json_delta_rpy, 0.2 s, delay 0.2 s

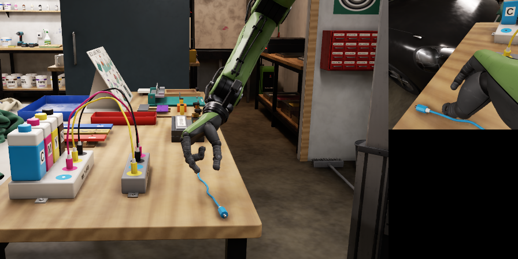R 260 -344 79, 33 61 -72, 84 -54 -7, 16, tips 15 25 125, 15 69 126, 7 43 73, -10 40 66. Base. Camera 950 235 388, -72 -65 -24, -67 75 1

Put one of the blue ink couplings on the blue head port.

{"arm": {"position": {"x": 6.7, "y": 17.0, "z": -8.4}, "rotation": {"roll": -1.8, "pitch": 1.3, "yaw": -1.5}}}
